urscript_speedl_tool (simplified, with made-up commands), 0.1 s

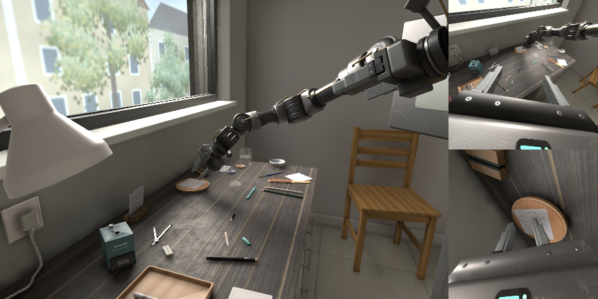R -115 405 1113, -62 77 16, 61 60 -51, 36. L 247 30 531, -48 42 77, 87 15 47, 83. Camera 461, 0 26 97, 100 1 0

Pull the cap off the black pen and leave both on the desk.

right: speedl(in_tool([-0.117, 0.041, -0.121, -0.19, -0.14, -0.52]), a=5)
right: rq_move(172)
left: speedl(in_tool([-0.089, -0.015, 0.104, 0.25, -0.11, -0.17]), a=5)
left: rq_move(155)
